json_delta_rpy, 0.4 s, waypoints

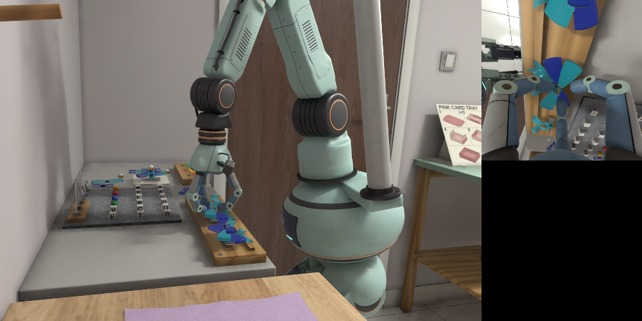R 270 195 39, 0 0 -100, 98 -21 0, 30, tips 0 -23 133, 20 12 133, -20 12 133. Base. Camera 333 1022 314, -15 -97 -19, -99 14 4

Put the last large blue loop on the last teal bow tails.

{"arm": {"position": {"x": 0.0, "y": -0.5, "z": 8.0}, "grip": 0.22, "thumb": {"thumb_x": 0.0, "thumb_y": -0.6, "thumb_z": 0.0}, "index": {"index_x": 0.4, "index_y": 0.4, "index_z": 0.1}, "middle": {"middle_x": -0.3, "middle_y": 0.0, "middle_z": 0.2}}, "base": {"forward": -0.2, "left": 0.0, "turn_left": 0.0}}
